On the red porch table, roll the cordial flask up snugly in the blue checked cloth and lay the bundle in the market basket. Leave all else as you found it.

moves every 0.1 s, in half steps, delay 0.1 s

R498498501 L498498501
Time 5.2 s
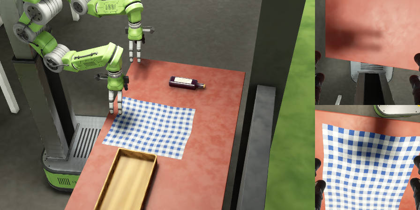C546 R441825577500600500512500599126t518426647i518574647m482574647r482426647e376789607 L459826662500600500488500401126t518574647i518426647m482426647r482574647e395780701

B500497499
B502491497
L497500499 B503481495
B505470492
B506460490
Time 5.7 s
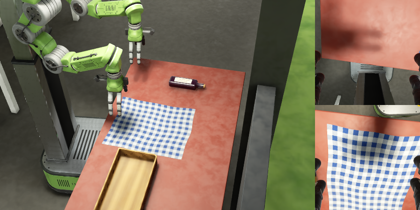C546 R441824574500600499512501599126t518426647i518574647m482574647r482426647e376789604 L459825659500600500487500401126t518574647i518426647m482426647r482574647e395780697

R498504489 B508453487
B509446486
B509441484
B509437483
B510435482
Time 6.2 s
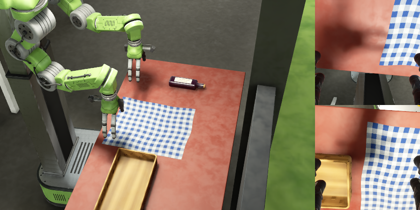C546 R438825544500600500517500599126t518426647i518574647m482574647r482426647e374789578 L459826628500600500483500401126t518574647i518426647m482426647r482574647e398780671

B510435482
B510436483
B509439483
B509442484
B508448486
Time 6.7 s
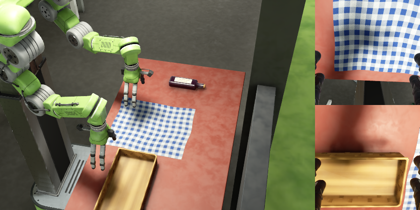C546 R430825502500600500524500597126t518426647i518574647m482574647r482426647e370789544 L458826584500600501476501403126t518574647i518426647m482426647r482574647e399780635

B507455488
B506464490
B504473493
B503483496
hold
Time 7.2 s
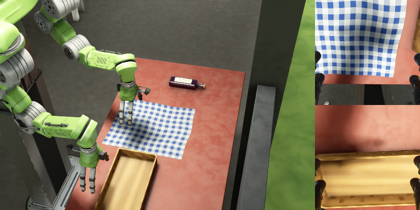C546 R425825480500600500527500596126t518426647i518574647m482574647r482426647e366789522 L455826561500600501473501404126t518574647i518426647m482426647r482574647e398780612

hold
hold
R526500520500484500500t500505500i500495500m500495500r500505500 L523496535t500494500i500506500m500506500r500494500 B500499500
R552504534500468500500t500511500i500489500m500489500r500511500e520490490 L547494565t500489500i500511500m500511500r500489500e503498503
R566506541500460500500t500511500i500489500m500489500r500511500 L562492582t500489500i500512500m500512500r500488500
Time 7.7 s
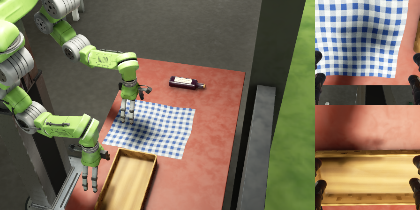C546 R428825482500600500520500598125t518429647i518571647m482571647r482429647e366789520 L458825565500600500472500404125t518570647i518430647m482430647r482570647e399780610

R567504542501460499500t500509499i500489499m500489499r500511499 L562492582t500491500i500511500m500511500r500489500
R568504547501460499500t500507500i500489500m500489500r500511500 L561492587t500493500i500511500m500511500r500489500
R568502549499460499500t500506500i500489500m500489500r500511500 L560492589t500495500i500510500m500510500r500490500
R565502549499460499500t500506500i500488500m500488500r500512500 L561490587t500495500i500504500m500504500r500496500
R564502548500460497500t500506500i500489500m500489500r500511500 L560492586t500494500i500503500m500503500r500497500
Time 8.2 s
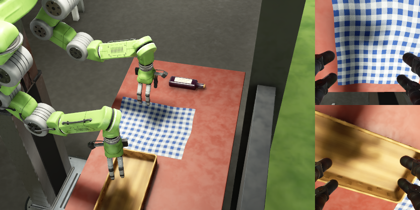C546 R446826493499600499485500599093t518443647i518552647m482552647r482448647e376788516 L474823586499600500472500404094t518557647i518447647m482447647r482553647e403777611

R564504545501460499500t500507500i500489500m500489500r500511500 L562490584t500497501i500511500m500511500r500489500
R565504544501460499500t500508500i500488500m500488500r500512500 L560490583t500502500i500501500m500501500r500499500
R565502544501462499500t500509500i500488500m500488500r500512500 L560490583500498497500t500498500i500499500m500499500r500501500
R565502544500462497500t500509500i500488500m500488500r500512500 L560492583
R565502546500460497500t500509500i500488500m500488500r500512500 L559492584
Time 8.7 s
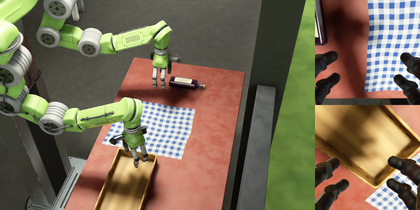C546 R463828505499600500451500587064t518455647i518535647m482535647r482465647e389787516 L491821608500600499473499404087t518553647i518450647m482450647r482550647e414774613

R565504546501460499500t500511500i500490500m500490500r500511500 L559490584
R564502545501460499500t500512500i500494500m500494500r500506500 L559492584
R565502544500460497500t500512500i500496500m500496500r500504500 L559494581
R565502544500460497500t500503500i500495499m500495499r500505499 L552502574
R565504544500460497500t500511497i500481494m500481494r500519494 L547512565
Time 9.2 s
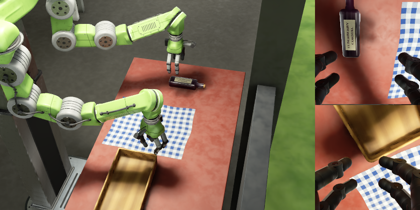C546 R481829516499600500423500564035t518472647i518524647m482524647r482477647e404783518 L506820629500600499473499404086t518551647i518449647m482449647r482551647e429770619

R564504542500462497500t500504500i500500499m500500499r500499500 L534536547
R564502542501462499500t500509498i500492498m500492498r500507498 L522550531
R564502542501460499500t500499502i500510503m500510503r500490503 L508540515
R559502539500462497500t500499501i500507502m500507502
R535500525500476497500t500497501
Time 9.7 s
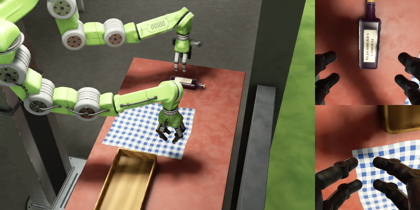C546 R496830527499600500407499537020t518480646i518515645m482515645r482484645e420776523 L514829639500600499473499404086t518551647i518449647m482449647r482551647e438771624

hold
Rr500499500
R496498496
hold
R499500499
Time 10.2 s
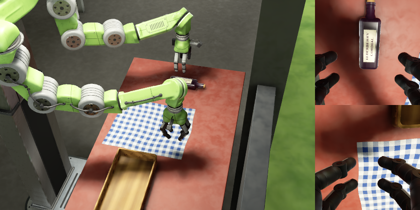C546 R501830530500600500404500527030t518477647i518523646m482523646r482477647e424773525 L513829639500600500473500404086t518551647i518449647m482449647r482551647e437771624

hold
hold
hold
hold
R496508498e503508500 L497506497e506508500
R497524497e503524500 L497524497e506524500
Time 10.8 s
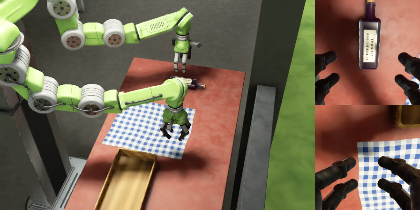C546 R501830530500600500404500527030t518477647i518523646m482523646r482477647e424773524 L513829639500600500473500404086t518551647i518449647m482449647r482551647e437771624

R499542499e503540500 L496542498e504540502
R499550499e503546500 L497550500e503548500
R497552500e503548500 L499550499e504550502
R496546498e503546500 L499544499500500500500e506546500
R497532500e503540500 L497530500e506538500
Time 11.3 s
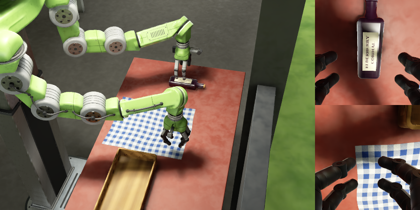C546 R501842530500600500404500527030t518477647i518523646m482523646r482477647e424783524 L513841639500600500473500404086t518551647i518449647m482449647r482551647e437781624

L497512500
hold
hold
hold
hold
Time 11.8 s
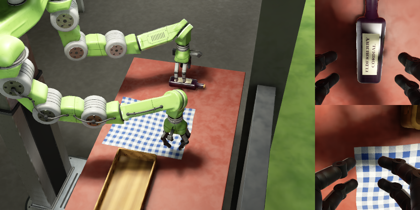C546 R501845530500600500404500527030t518477647i518523646m482523646r482477647e424788525 L513844639500600500473500404086t518551647i518449647m482449647r482551647e437786624

L498522494t500498500i500502500m500502500r500498500
L499544490500502500500t500495500i500504500m500504500r500496500
L498554489
L499550493501502499500i500504500m500504500r500496500
L498546494
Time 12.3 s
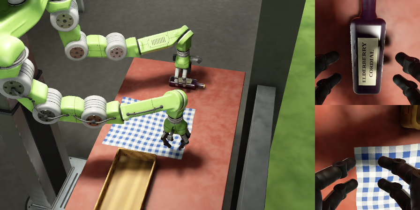C546 R501845530500600500404500527030t518477647i518523646m482523646r482477647e424788525 L513851637499600500472500404079t518547647i518452647m482452647r482548647e437789624

L497540497t500502500i500500499m500500499r500500499
L497524497t500496499i500510499m500510499r500490499
Lt500501500i500501500m500501500r500499500
Lt500496499i500507500m500507500r500493500
L497498500t500498500i500502500m500502500r500498500
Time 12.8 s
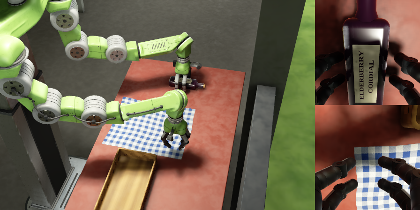C546 R501845530500600500404500527030t518477647i518523646m482523646r482477647e424788525 L513859637500600500472500404071t518545647i518458646m482458646r482542646e437792623

Lt500492500i500509500m500509500r500491500
Lt500488500i500512500m500512500r500488500
Lt500488500i500512500m500512500r500488500
Lt500488500i500499500m500499500r500495500
Lt500496499i500509498m500509498r500490498
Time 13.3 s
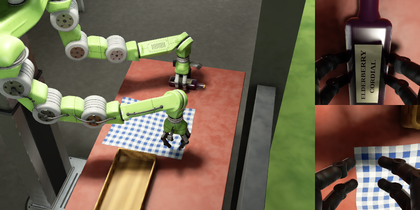C546 R501845530500600500404500527030t518477647i518523646m482523646r482477647e424788525 L514859637500600500472500404051t518533647i518467647m482467647r482534647e437792623

Lt500487496i500524493m500524493r500476493
Lt500479492i500539485m500539485r500465486
Lt500477492i500538486r500464486
Lm500537486
Lt500478493
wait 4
L497494497
hold
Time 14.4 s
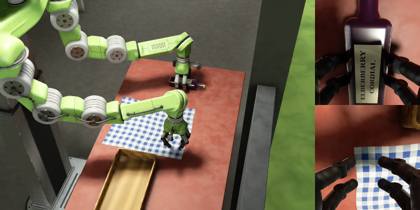C546 R501845530500600500404500527030t518477647i518523646m482523646r482477647e424788525 L513860637500600500472500404048t518531646i518468646m482468646r482532646e437792623

hold
hold
R502496496 L495466494500498500500
R505496493 L491438490500494500500
R505496493 L486422478500486500500
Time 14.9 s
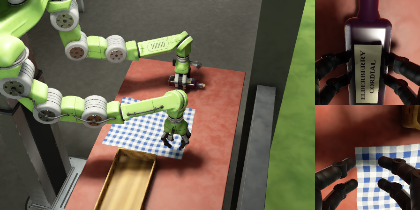C546 R502845530500600500404500527030t518477647i518523646m482523646r482477647e424788524 L513856636500600500473500404048t518531646i518468646m482468646r482532646e437792623

R499498496 L479426465500478500500
L474432456500470500500
L470444451500466500500
L468462446500464500500
L469476444500462500500
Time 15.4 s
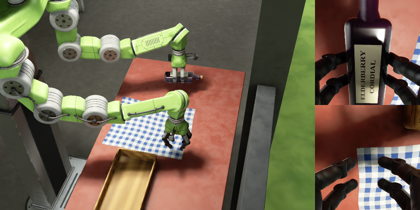C546 R503845529500600500404500527030t518477647i518523646m482523646r482477647e425787524 L508840627501600500495500400048t518531646i518468646m482468646r482532646e432788620

L468488446499462501500
L468494446499462501500
L468498446500462503500
L468498446500462500500
L468498446500462500500
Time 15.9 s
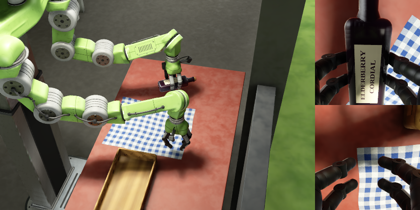C546 R503845529500600500404500527030t518477647i518523646m482523646r482477647e425787524 L500839613500600500529500404048t518531646i518468646m482468646r482532646e425791615

L468500446500462500500
L468500446499462501500
L468500446499462501500
L468498446500462500500
L469498447500462500500
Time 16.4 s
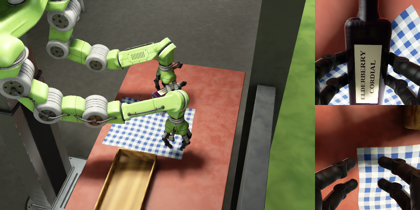C546 R503845529500600500404500527030t518477647i518523646m482523646r482477647e425787524 L493839600500600500557500418048t518531646i518468646m482468646r482532646e419795611

L468500446500462500500
L469500447500462500500
L469500447500462500500
L469500447499462501500
R497498500 L469502447499462501500
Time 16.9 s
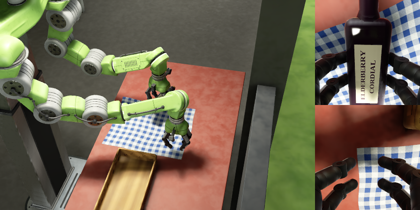C546 R503845529500600500404500527030t518477647i518523646m482523646r482477647e425787524 L486840587500600501581500442048t518531646i518468646m482468646r482532646e414798608

L470506449500464500500
L470514451500470500500
L473524454500476500500
L477536462499482501500
L481544466499488501500
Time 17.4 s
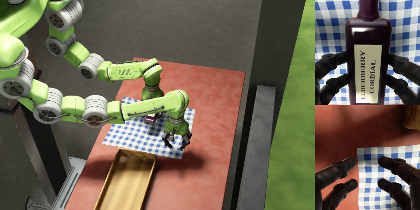C546 R503845529500600500404500527030t518477647i518523646m482523646r482477647e425787524 L478844574500600501595500468048t518531646i518468646m482468646r482532646e411802606

L483550475
L487550479
L489546488
L495534494
L496518498
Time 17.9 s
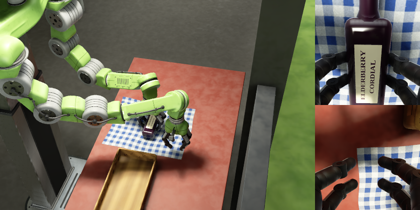C546 R503845529500600500404500527030t518477647i518523646m482523646r482477647e425787524 L475857568499600500596501473048t518531646i518468646m482468646r482532646e410809605

hold
L497498500
hold
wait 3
R494496500 L499498501
hold
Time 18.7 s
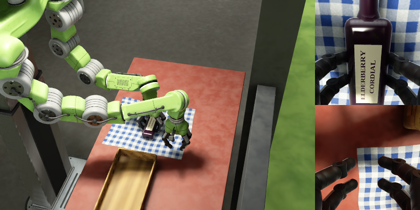C546 R503845529500600500404500527030t518477647i518523646m482523646r482477647e425787524 L475859568499600500596500473048t518531646i518468646m482468646r482532646e409810605

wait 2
L499498501t500483495i500528492m500528492r500472491
Lt500494499i500510498m500510498r500490498
Lt500501500i500499500m500499500r500501500
L497498500t500501500i500499500m500499500r500501500
Lt500501500i500499500m500499500r500501500
Lt500502500i500498500m500499500r500502500
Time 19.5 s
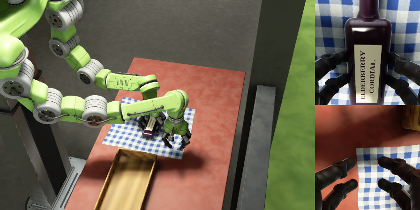C546 R502845529500600500404500527030t518477647i518523646m482523646r482477647e425788524 L475859568500600500596500473052t518534646i518466646m482466646r482534646e409810605

Lt500505500i500495500m500495500r500506500
Lt500509500i500492500m500492500r500509500
Lt500507500i500494500r500507500
Lt500503500m500496500r500503500
L499494499
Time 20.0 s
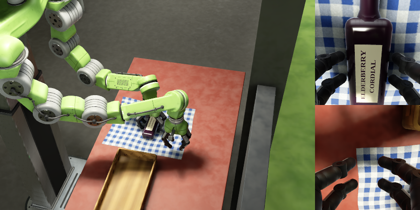C546 R502845529500600500404500527030t518477647i518523646m482523646r482477647e425788524 L475859568500600500596500473067t518542646i518459646m482459646r482542647e409810605

L500472500
L504450502t500497500i500503500m500503500r500497500
L517446504t500495500i500505500m500505500r500495500
R499498501 L531458507t500495500r500495500
R500502503 L550472511t500495500i500505500m500505500r500495500
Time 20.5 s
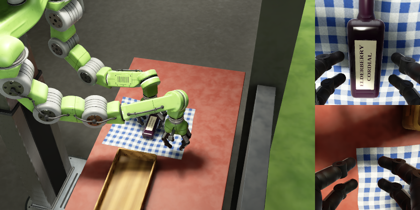C546 R502845529500600500404500527030t518477647i518523646m482523646r482477647e425788524 L476852568500600500596500473063t518540646i518460646m482460646r482540647e411807605

R501504507 L566486514t500493500i500507500m500507500r500493500
R503510513 L578500519t500489500i500512500m500512500r500488500
R506514522 L586508525t500488500i500512500m500512500r500488500
R508522530 L592514528t500497499i500505499m500505499r500495499
R509526535 L592516531t500489497i500516496m500516496r500484496
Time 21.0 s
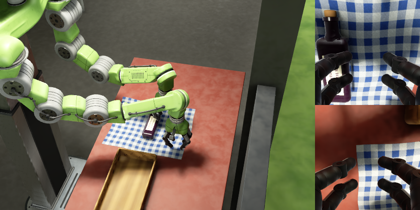C546 R503847532500600500404500527030t518477647i518523646m482523646r482477647e426787525 L494849572499600500596501473038t518527646i518472646m482472647r482528647e425802601

R509528535 L585520529t500498500i500502500m500503500r500497500
R508528530 L575522524t500492498i500511497m500511497r500489497
R506526524 L557522519t500503502i500496502m500496502r500504502
R502526517 L540522512i500496502
R499526508 L519524507r500506502
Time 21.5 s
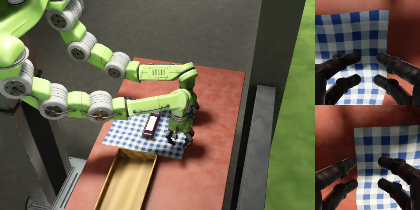C546 R506854540500600500404500527030t518477647i518523646m482523646r482477647e430786529 L515855579498600500596502472020t518519645i518483644m482483644r482517644e442797601

R497526503 L507524502500498497500m500497501
R497524500 L499526501
R496522498 L499522499500500497500
R497514497 L496514498
L496510498
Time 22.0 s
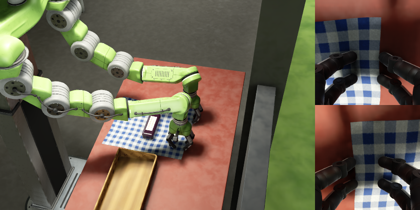C546 R507861541500600500404500527030t518477647i518523646m482523646r482477647e431787530 L518861580500600500596500473030t518523647i518477646m482477647r482523646e444797601

hold
hold
R494506500t500501500i500499500m500499500r500502500 L494508500t500496499i500505499m500505499r500495499
R492504499t500507498i500491498m500491498r500510497 L493506501t500486496i500518494m500518494r500481494
R490504501t500515495i500479493m500479493r500522492 L490506501t500477490i500531486m500531486r500469485
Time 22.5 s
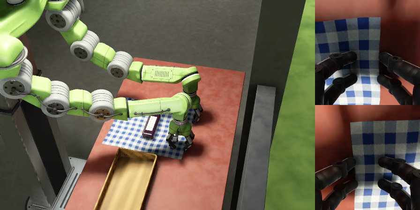C546 R506861541500600500404500527030t518477647i518523646m482523646r482477647e431786530 L518861580500600500596500473029t518522647i518478646m482478646r482522646e444797601

R492502499t500517493i500476490m500476490r500525489 L490504501t500474487i500535481m500535481r500465480
R490500501t500522490i500470484m500470484r500529484 L491498502t500481491i500526486m500527485r500474485
Rt500518491i500476486m500473485r500526485 L490498504t500483492i500524487m500526486r500475486
R490498501i500476487 L489498502m500526486r500474486
R490498501t500517492m500473485r500527485 L490500501t500481490i500525485m500527484r500473484
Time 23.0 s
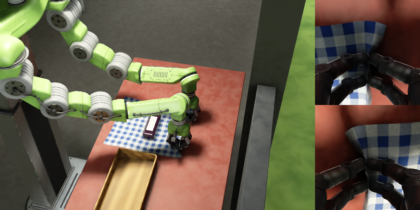C546 R505862542500600500404500527000t519492642i518506641m482508642r482493641e429789530 L517862580500600500596500473000t518509643i518494641m482492642r482508642e442799601

R491498502t500518491i500476486m500472484 L492500499i500526485m500528484r500472484
R493498501t500519490i500476486r500528484 L493500501
R493498501t500519490i500475485m500471483r500529483 L491502502
R492498499 L490502501t500480490i500527484m500529483r500471483
R493498501t500520489m500470482 Lt500480489
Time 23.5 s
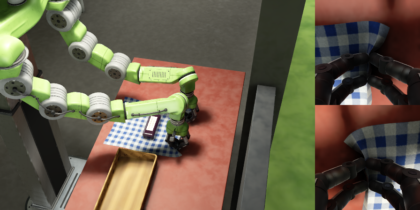C546 R504862542500600500404500527000t518492643i518505641m482508643r482493642e427790530 L515861581500600500596500473000t518509643i518494642m482492643r482508643e440800602

Ri500474484r500529482 L494502500t500479489m500529482r500470482
Rm500469481
hold
Li500528483m500530482
R497496500 L494500500t500479488
R490480501 L489484502
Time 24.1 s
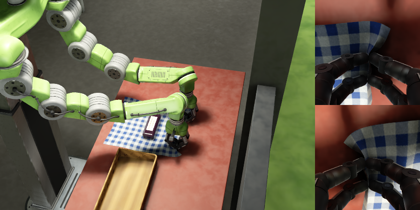C546 R503862542500600500404500527000t518492643i518505642m482509643r482493643e427790530 L515861581500600500596500473000t518508644i518494642m482493643r482508643e440800602

R484462503 L483466505499500499500m500530481r500469481
R473450505499500496500 L474450507499500496500i500528482
R463448509498500491500 L463446509499500493500
R454448511496500490500 L453446510498500491500
R451450511496500490500r500530481 L450450513496500490500
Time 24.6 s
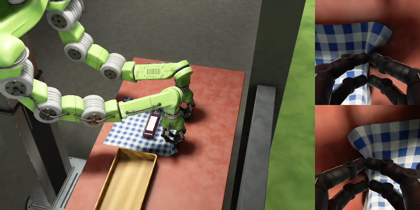C546 R498853544503600499404503527000t518492643i518505642m482509643r482493643e420794530 L510853582503600499596497473000t518509644i518494643m482493643r482508643e434801603

R467466508499500493500 L467468508498500491500
L487488503500500497500
hold
R501502499499500501500
hold
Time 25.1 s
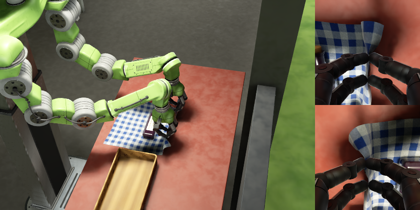C546 R492846545509600498404509527000t518492643i518505642m482509643r482493643e413797530 L503846584509600498596491473000t518509644i518494643m482493643r482508644e426803606

hold
L494496500
hold
hold
L499500499
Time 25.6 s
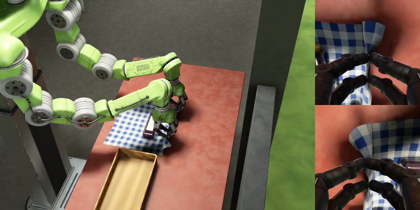C546 R492846545508600498404509527000t518492643i518505642m482509643r482493643e412797531 L503846584508600498596491473000t518509644i518494643m482493643r482508644e426803606

hold
hold
hold
hold
hold
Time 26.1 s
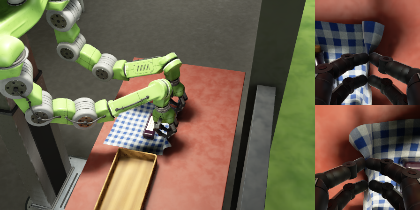C546 R492846545508600498404509527000t518492643i518505642m482509643r482493643e412797531 L503846584508600498596492473000t518509644i518494643m482493643r482508644e426803606

R464496508502500490500 L464494508502500490500
R431494516507502481500 L430492517505500482500
R409494522507502475500 L409492522507502475500
R409494522504502475500i500473483 L408494520507502475500
R417506521503500476500 L418506519504502478500
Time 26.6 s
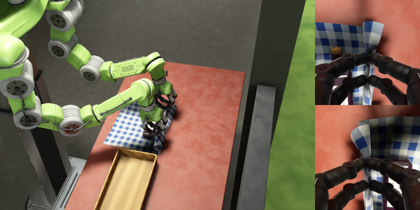C546 R480845549522598501406521529000t518492644i518505642m482509643r482493643e398804529 L491845587522598501594480472000t518509644i518494643m482493643r482508644e411808609

R428516518503502479500t501520488 L428516518501502477500
R437524516501502480500 L435524517500502479500
R441526515500502482500m500469481 L440528516501502480500
R447524515500502484500 L448526514500502484500
R455522513499502487500t500520489i500474484r500530482 L455522510498500489500i500528483
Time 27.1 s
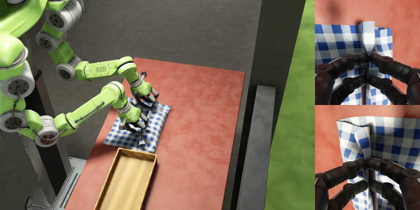C546 R463849553539592501412537530000t518492644i518505642m482508643r482493643e372813523 L474850592540592502588463470000t518509644i518494642m482493643r482508644e383813619

R470518508t500513493i500482490m500478488r500521488 L467516508499500493500t500486493i500519490m500521489r500478488
R480514504499500496500t500499500i500501500m500497499r500502499 L478514506t500500499i500500499m500502498r500497498
R487510503t500488503i500514504m500511503r500488503 L487508503t500511503i500487504m500488503r500511503
R489506502t501487502i500517504m500514503r500485503 L491506502t500513503i500484504m500485503r500514503
R491502502t501488502i500516504m500514503r500486503 L491504502i500485504m500485504r500514503
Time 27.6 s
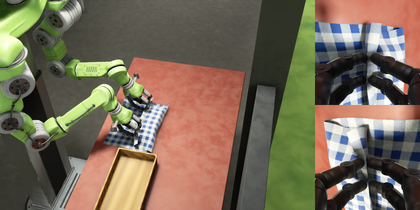C546 R457853555544590500415542530009t518486645i518511644m482512645r482488645e363815520 L468853594544590501586459470009t518514645i518489644m482488644r482512645e372813624

R491502502t500497500i500506501m500505501r500495501 L491502502t500503500i500494501m500495501r500505501
R493498501501500501500t500495500i500506500m500506500r500494500 L493496501t500505500i500494500m500494500r500506500
R494492500501500504500t500491500i500510500m500510500r500490500 L497492500501500504500t500510500i500490500m500491500r500510500
R500482500504498507500t500485500i500515500m500515500r500485500 L503484500502498509500t500515500i500485500m500485500r500515500
R504476499504498510500t500483500i500517500m500517500r500482500 L508476501505498512500t500513500i500486500m500487500r500513500
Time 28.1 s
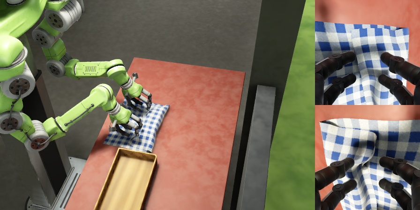C546 R455853555543590501414541531034t519474646i518525646m482525646r482475646e363815519 L466853594543590501586460470034t518525647i518476647m482475647r482525647e371812625

R506470498503498513500t500483500i500518500m500517500r500482500 L510468499505498514500i500491500
R509466498503498516500t500489500 L513466499503498516500t500503500
R511468498505498517500i500507500m500507500 L518468500505498517500r500502500
R513470499505498517500 L526470499505498517500
R516478500503498519500 L537474499503498516500
